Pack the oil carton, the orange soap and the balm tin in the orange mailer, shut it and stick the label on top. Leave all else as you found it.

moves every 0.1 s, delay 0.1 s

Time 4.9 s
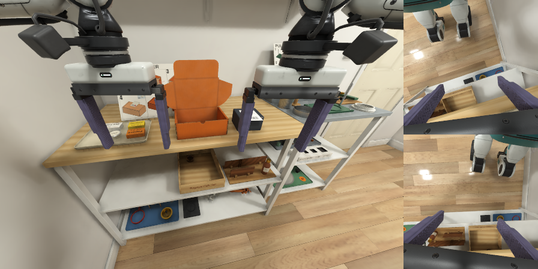C533 R543550312500600500400500500128e605497271 L464549312500600500400500500128e403494270 E500533

hold
E510501
E532502
E556503
E566503
E553503
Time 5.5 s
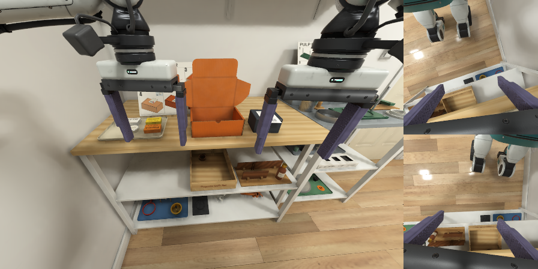C534 R555550305500600500401500515128e610497255 L477549317500600500401500515128e410494285 E509534

hold
hold
hold
hold
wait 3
B503500497
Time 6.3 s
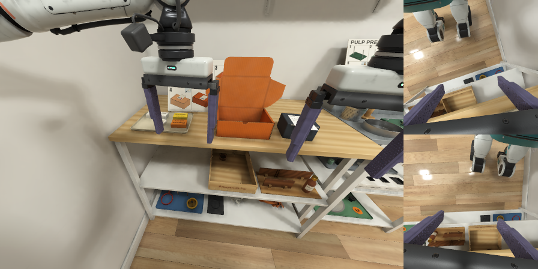C534 R566550296500600500404500529128e613497240 L491549320500600500404500529128e420494298 E517534

B512500490
B524500480
B536499471
R501501501 B546498463
B554498456
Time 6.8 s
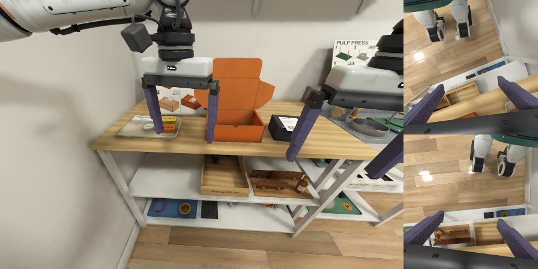C534 R566550296500600500404500529128e612497239 L491549320500600501404500529128e418494294 E517534

B560498451
L501500501 B563497449
R501500500 B563497448
L501500499 B561497449
B558497453
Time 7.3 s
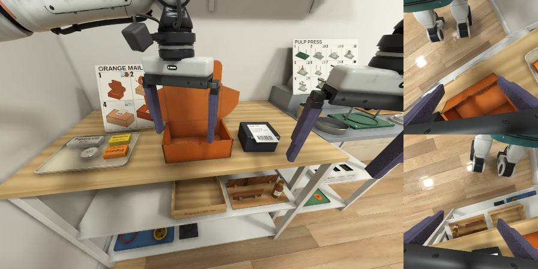C534 R566550296500600500404500529128e612497238 L491549320500600500404500529128e417494293 E517534

B552498458
B544498464
B533499472
B522499481
B511500491
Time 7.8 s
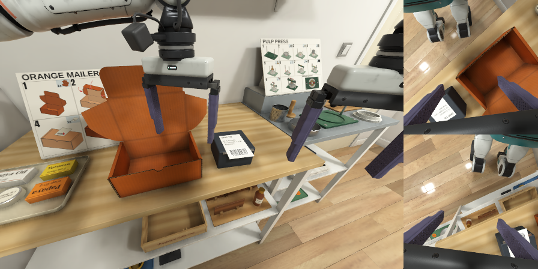C534 R566550296499600500404499529128e613497239 L491549320500600500404500529128e419494296 E517534

R499500499 B502500503
B499500518
R499499500 L499500500 B499500534
R499500502 L498501501 B500500547
B501500558
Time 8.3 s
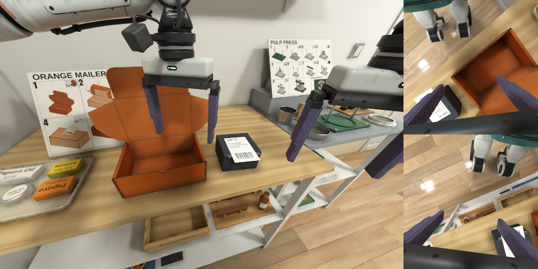C534 R566550297500600500404499529128e614497237 L491549320500600500404500529128e422494299 E517534

R499500500 B501500565
B501500569
R499500500 B500500568
B500500564
B500500555
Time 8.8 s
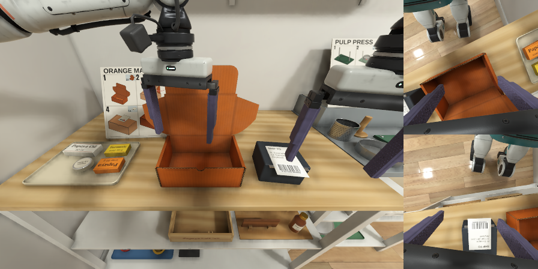C534 R565550297500600500404500529128e614496237 L491549320500600500404500529128e422494300 E517534

R501500500 B500500544
B500500530
R501500499 B500500515
R501500499 L501499500
hold
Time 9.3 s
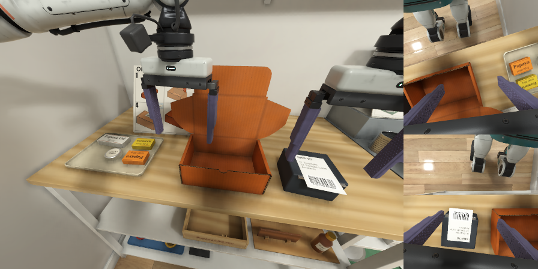C534 R566550296500600500404500529128e613497240 L491549320500600500404500529128e420494298 E517534

L501500500
R500500500
hold
hold
R505500499 L478506510502499499500
R510499498 L456512521504499499500
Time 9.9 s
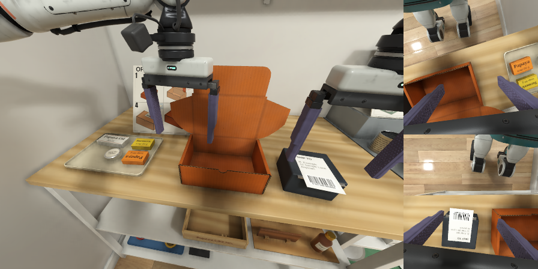C534 R566550296500600500404500529128e613497240 L490549320500600501404500529128e420494298 E517534

R511499498 L447514525505498499500e455520489
R512500498 L448514524505498499500e458520486
R513500498 L449514523505498499500e461522485
R513499499 L448514524505498499500e464524484
R512499499 L448513524505498500500e467525483
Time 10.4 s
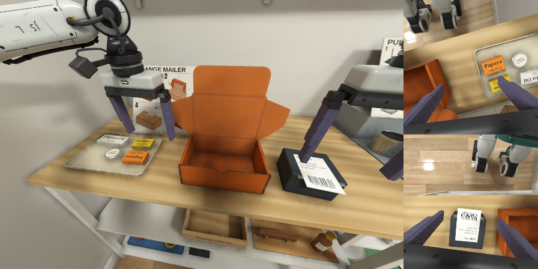C534 R573550295499600500404499529128e616498237 L461557334503599510403501525128e397505292 E517534

R512499498 L448513524505498500500e471525483
R513499498 L449514524505498500500e474525482
R512499498 L449514524505498499500e477525482
R512499498 L448513525506498499500e480523482
R512499498 L448514524506498500500
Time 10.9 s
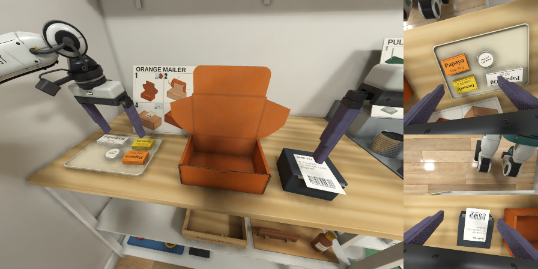C534 R579549294499600500404499529128e619500234 L433564347505598519402501522128e382520282 E517534

R512500499 L449514524505498500500
R512500499 L452512523505498500500
R507500499 L470507514
L490502505
R501500500
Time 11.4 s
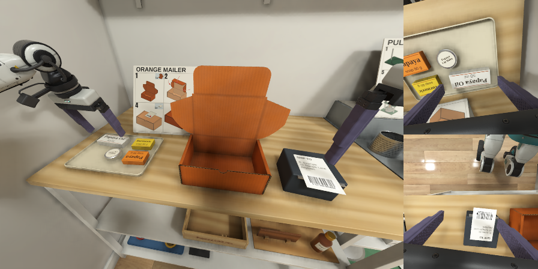C534 R585549294500600500404500529128e622502231 L410571357506596527402500520128e375529275 E517534

hold
L501500500500500500500
hold
L501505502
L503514506
L504522509
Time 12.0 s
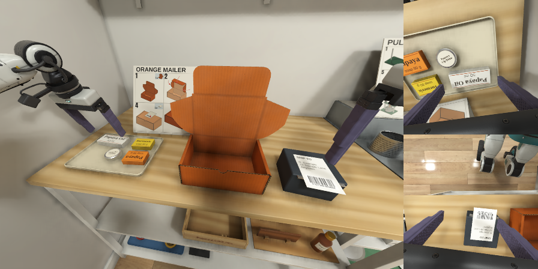C534 R585549294500600500404500529128e621502231 L411571357505596527402500520128e375529275 E517534

L503525509
L501521507
L501513504
L501505501501500500479
L500502500
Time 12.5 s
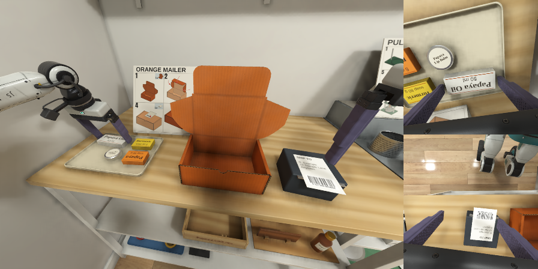C534 R585549294500600500404500529128e621502231 L412582361505596527402500520128e376530277 E517534

hold
L500500500
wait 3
L500500500500500500490
hold
hold
L498472492
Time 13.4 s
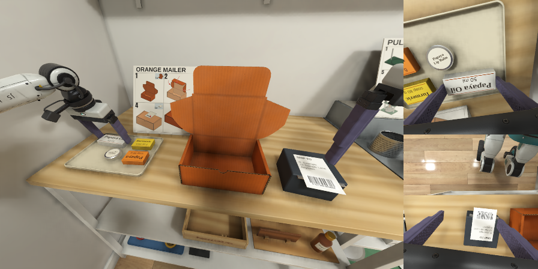C534 R585549294500600500404500529128e621502231 L412583361505596527402500520114e376531276 E517534

L499445484
L511440478e502483498
L526451475499500500500e505481502
L543469474499499500500e507483506
L556488473
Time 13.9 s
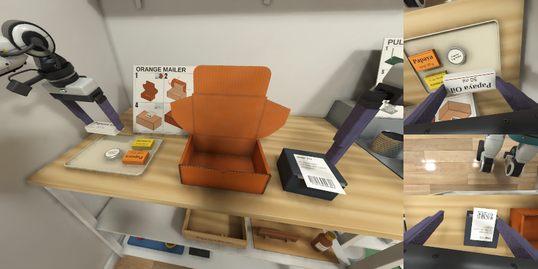C534 R585549294500600500404500529128e621502231 L417559353505596528402500519114e376525276 E517534

L563497475
L564500476499499499500
L565500479e525472519
L567500483500499499500
L568499488
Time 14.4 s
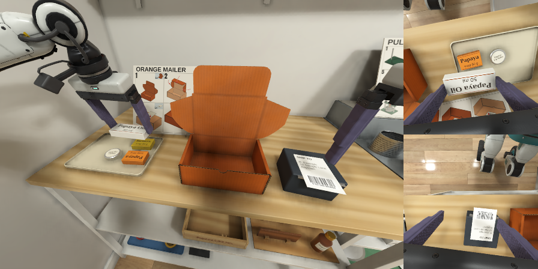C534 R585549294500600500404500529128e621502231 L450557340504596527401499517114e385514284 E517534

L569500491
L569500492500499499500e552473523
L569499493e556474519
L569499494500499499500e559480517
L569500494e561485513
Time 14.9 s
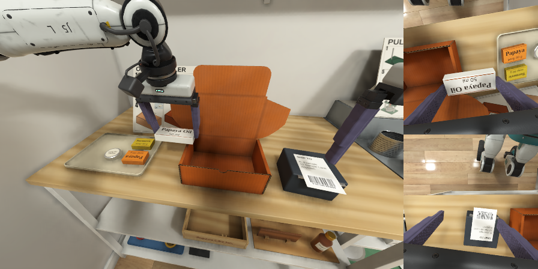C534 R585549294500600500404500529128e621502231 L487557335503596527401499515114e412498297 E517534

L569500493e563489509
L564499493500499499500e559494505
L540499496
L515500499
hold
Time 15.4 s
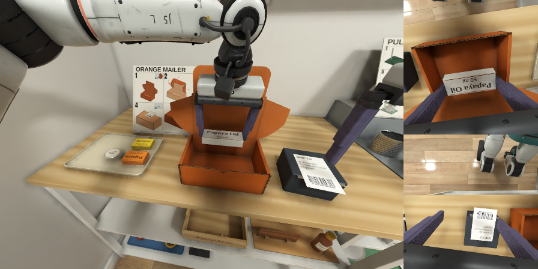C534 R585549294500600500404500529128e621502231 L518557332502596527401498513114e442493302 E517534

hold
L501522504
L502544509
L502553513
L502548513e504518511
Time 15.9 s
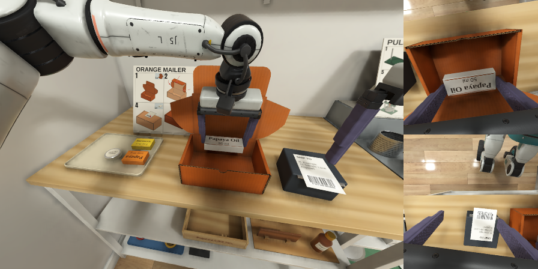C534 R585549294500600500404500529128e621502231 L519566334503596527401500514114e443497304 E517534

L501534508
L500518503501500499510
L500507500
L500502500500500500500
hold
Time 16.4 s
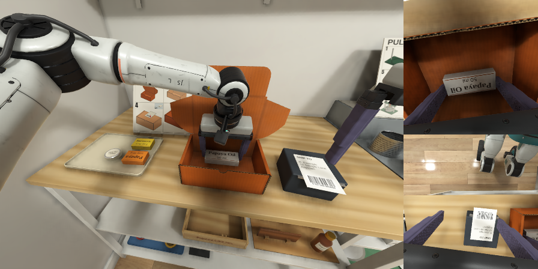C534 R585549294500600500404500529128e621502231 L520582337504596527401500514114e444503308 E517534

hold
hold
L499473493
L496446486
L489438484
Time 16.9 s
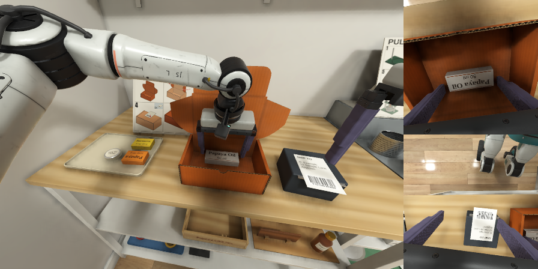C534 R585549294500600500404500529128e621502231 L520574335504596527401500514124e444502307 E517534

L479447487500500500492e479478484
L459469492500499500500e462487486
L442490497499498500486e446500489
L434501500499498501500
L434504501499498501492
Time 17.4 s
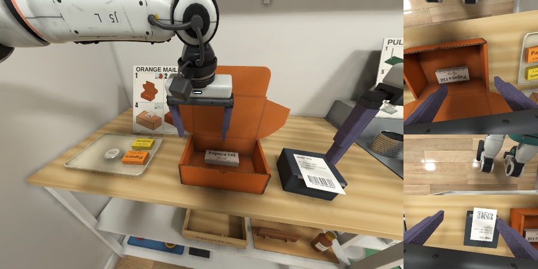C534 R585549294500600500404500529128e621502231 L499556331504596528401501512110e426494299 E517534

L434506501500498501500
L434508502500497501497e445524479
L435513503e449528476
L437519504499498501500e453534476
L439527506499497501500e458540476
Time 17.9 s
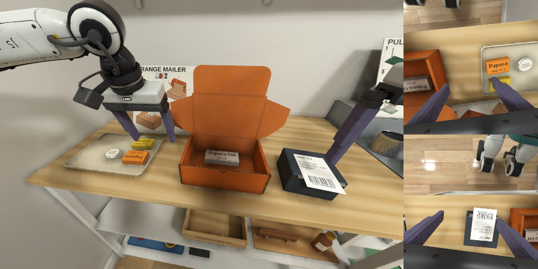C534 R585549294500600500404499529128e621502231 L463560331503596528400501509101e394506289 E517534

L446530507e466538476
L467521504
hold
L498501500
hold
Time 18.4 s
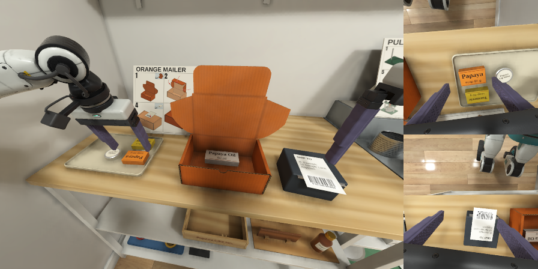C534 R585549294500600500404500529128e621502231 L445570333502596527400501507101e379521279 E517534

L499502501
L498510504
L497518508500499500500
L498524508
L499525508
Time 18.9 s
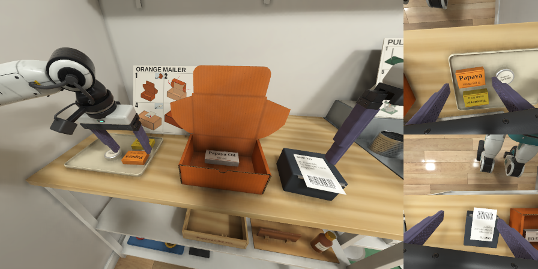C534 R585549294500600500404500529128e621502231 L444575335502596527400500506101e379523279 E517534

L500518505
L500509503500500500466
hold
hold
hold
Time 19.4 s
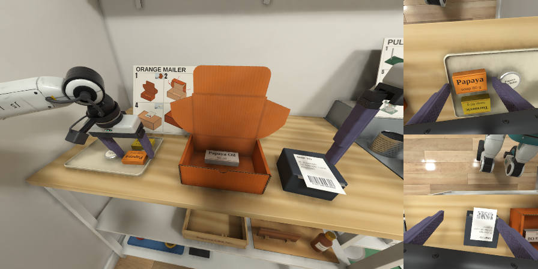C534 R585549294500600500404500529128e621502231 L444582337502596527400500506101e379525280 E517534

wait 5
L500500500500500500490
hold
hold
hold
hold
L500475493
L501451486
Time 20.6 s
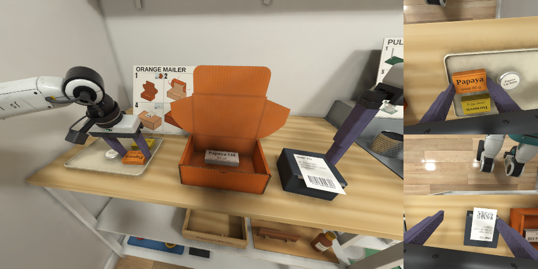C534 R585549294500600500404500529128e621502231 L444581337501596527400500506074e379525280 E517534

L508444482e506478500
L519450483e514469506
L537467487500501501500e523465514
L553486490500502500500e534465521
L560496492500502500500e540467524
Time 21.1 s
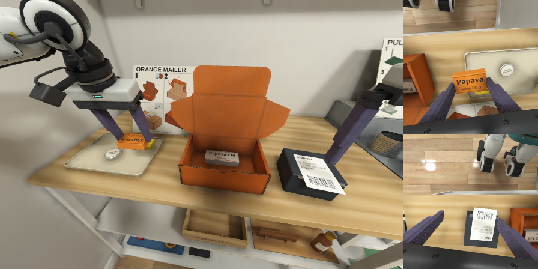C534 R585549294500600500404500529128e621502231 L456557329501596528400499506074e385512282 E517534

L561499493500502499500e544471523
L561500493500502499500e547474520
L561500493500502499500e550478518
L561499493500502499500e552481515
L561499493500502499500e553485512
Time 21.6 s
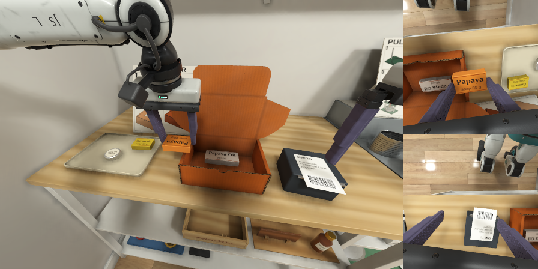C534 R585549294500600500404500529128e621502231 L489557325502596527400499509074e411496295 E517534

L561499493500502499500e555488509
L561500494500502499500e555492506
L561500493501502499500e556496503
L557500494501502499500e552499500
L535499497
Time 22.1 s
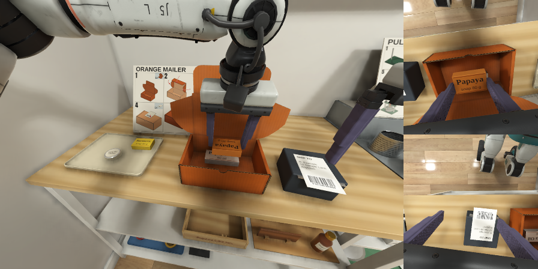C534 R585549294500600500404500529128e621502231 L522557321502596527401499513074e442490299 E517534

L512499499
L501499501
L499500501500501499500
hold
hold
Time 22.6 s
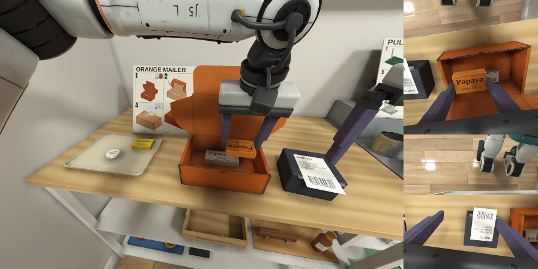C534 R585549294500600500404500529128e621502231 L528557320504596527401500514074e450490299 E517534

L500521500
L500543500
L500552501
L500548500e506514509
L500535499
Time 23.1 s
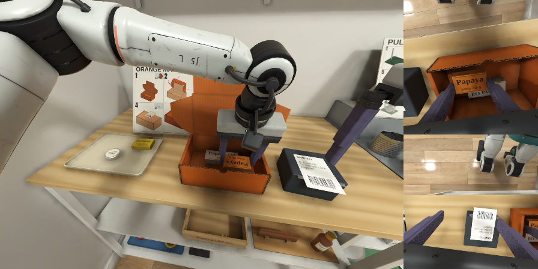C534 R585549294500600500404500529128e621502231 L528575321504596527401500514074e451496303 E517534

L500519500500500500510
L500508500
hold
hold
hold
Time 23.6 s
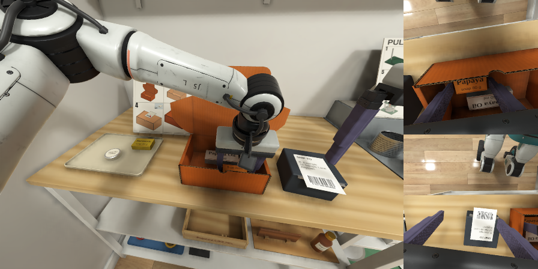C534 R585549294500600500404500529128e621502231 L528583321504596527401500514084e453499305 E517534

hold
L500471500
L498443501
L488437502500499500500
L474449505500498500500e473482488
L455471510500497500500e457490492
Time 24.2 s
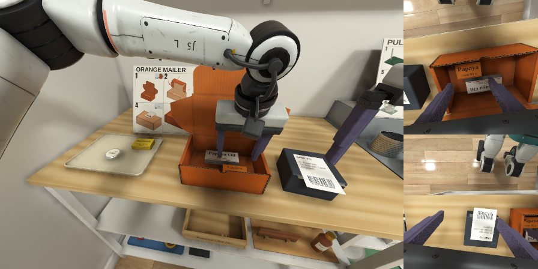C534 R585549294500600500404500529128e621502231 L526564321504596527401500513084e448493301 E517534

L440492513500497500497e444501496
L433502514499496501500e440509496
L433503514499496501500e441514492
L433503513500496501500e443517489
L433504513500495501500e445520485
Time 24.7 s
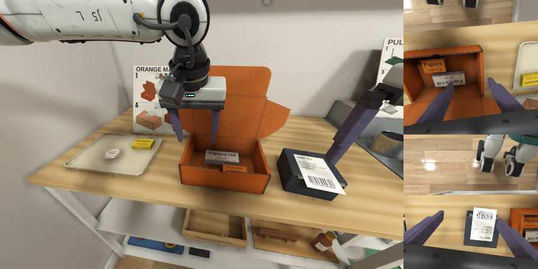C534 R585549294500600500404500529128e621502231 L495556327503596527400501508081e419494297 E517534

L433506514500495501500e448524482
L433508513500496501500e451529480
L434512512500496501500e455533478
L434516511500496501500e459536476
L434519510500496502500e464538475
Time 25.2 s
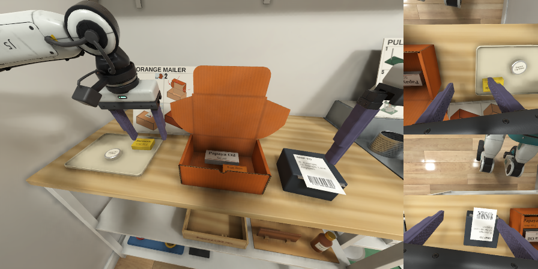C534 R585549294500600500404500529128e621502231 L459560334501596528400501500081e390509286 E517534

L435521510500495502500e469540474
L435521510500495501500e474539472
L439520509500496501500
L462513505
L486505502
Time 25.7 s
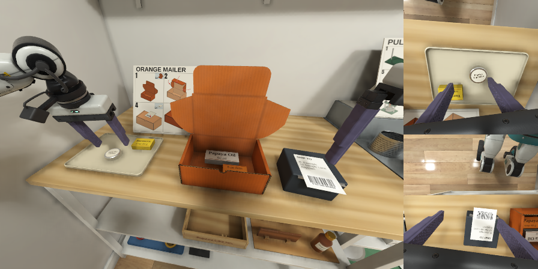C534 R585549294500600500404500529128e621502231 L424571339499596527400501493081e373531271 E517534

L498499501500499502500
hold
hold
L501510504
L502519507500501500500
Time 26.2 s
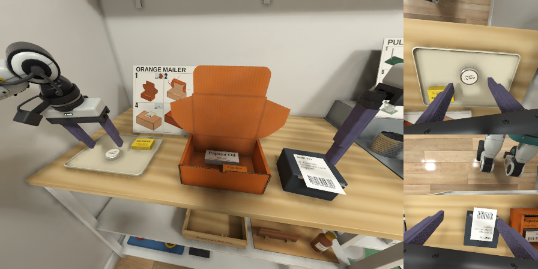C534 R585549294500600500404500529128e621502231 L420572339498596527400500492081e372532270 E517534

L502525508
L500525507
L500517505
L500508503501500500465
L500503501
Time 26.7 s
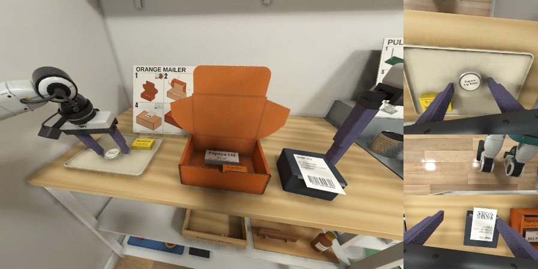C534 R585549294500600500404500529128e621502231 L421583343498596527400500492081e373534270 E517534

hold
hold
hold
hold
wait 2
L501475493500500500490
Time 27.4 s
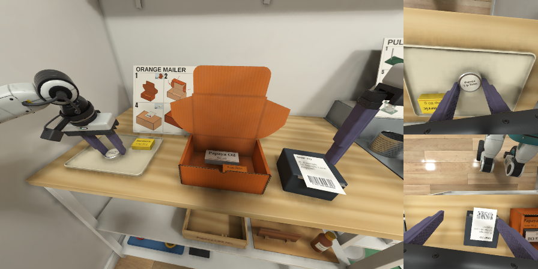C534 R585549294500600500404500529128e621502231 L421584343498596528400500492053e372534270 E517534

L503451486
L510444483
L520451483499501500500
L537468486499503500500e514468515
L552485489499504500500
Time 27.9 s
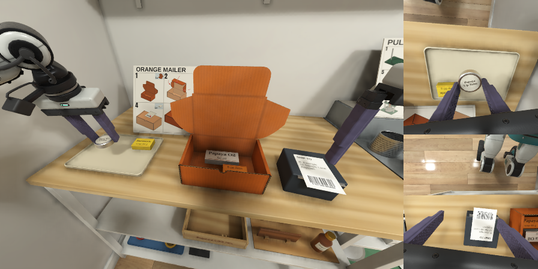C534 R585549294500600500404500529128e621502231 L426563337498596528400500493052e374528273 E517534

R500500500 L559495490499504500500
L560499491500505500500
L560500492500505499500e532468523
L561500492500505499500e536469522
L561500491500505499500e540472522
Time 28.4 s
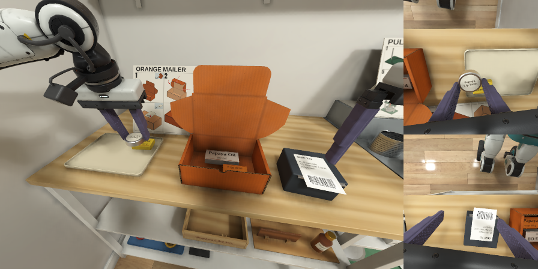C534 R585549294500600500404500529128e621502231 L456558331499596528400499501052e389509285 E517534

L561500491500505499500e544476521
L561500492500505498500e547478518
L561500492500505498500e549482516
L561500492500505499500e552485514
L557500492500504499500e550489511
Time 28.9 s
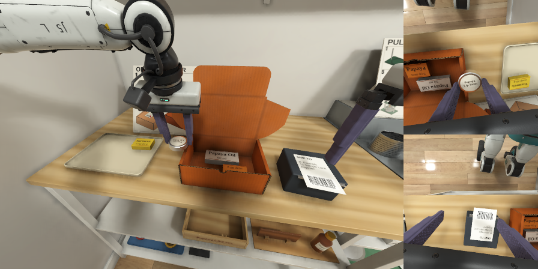C534 R585549294500600500404500529128e621502231 L489559327502596527400499510052e414495296 E517534

L536500495500503499500
L513500498
hold
hold
L500521502
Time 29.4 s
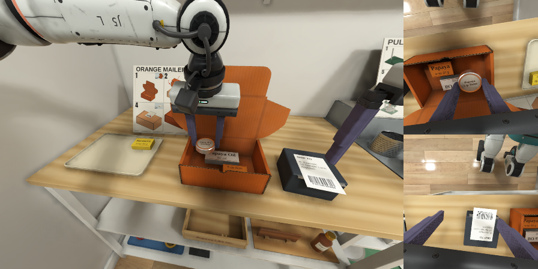C534 R585549294500600500404500529128e621502231 L505559325504596527401500514052e428492299 E517534

L500543503
L500552503e503516512
L500549501e504514510
L500535500
L500519500500500500510
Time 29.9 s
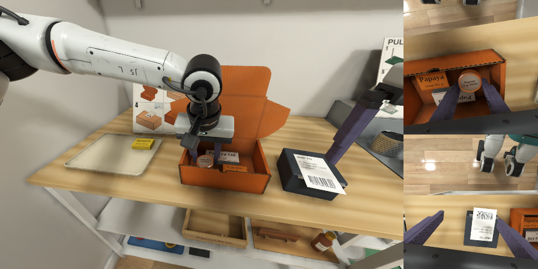C534 R585549294500600500404500529128e621502231 L505579326503596527401500514052e429499304 E517534

L500507499
hold
L500500500
hold
hold
R495500512498511502478 L500473501
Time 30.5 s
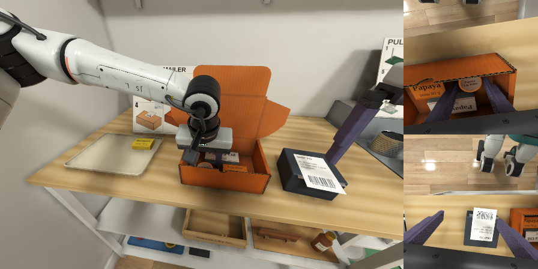C534 R585549294500600500404500529128e621502231 L505584325503596527401500514062e430501305 E517534

R489500523497523505460 L499447501
R487501528497527506460e485493522 L496437502e491479484
R488501528497527505460 L491442503499497500490e491481484
R488500528497527505460 L479455506497482498500e488487486
R487500528497527506460 L466470511495466496479e483493489
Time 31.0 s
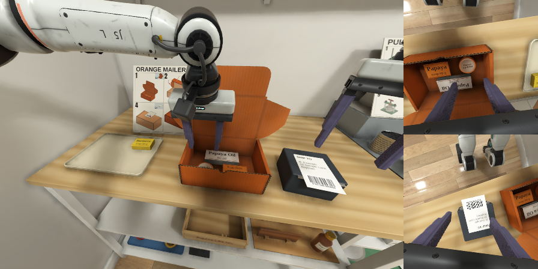C534 R580549305491600496422496563088e615499241 L503559326504596527401500512062e426493299 E517534

R487500528497527506460 L458479515494459495500e479497490
R488500528497527505460 L453483515493458496476e478499491
R490500529497526505460 L452484515493458496500e479501491
R492500529497526505476 L455485517493457495494e482502492
R494500528497525505500 L465487521493458496500e493501497
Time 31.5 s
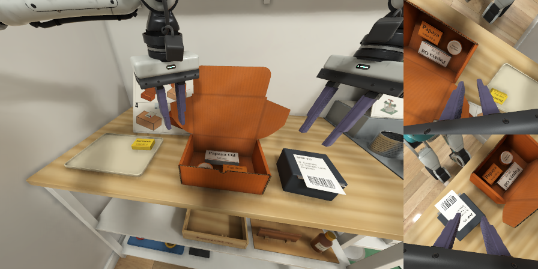C534 R573549321479598497464495593048e606499252 L480547334497599515419506442030e415492293 E517534

R496499528498524505500 L477490526493459496500e506500503
R499500528498524505500 L493495532494461496500e520500510
R499500526498522505500 L505499535495467497500
R499500516499513503500 L506500523498481499500
R500500505 L503500508500494500500
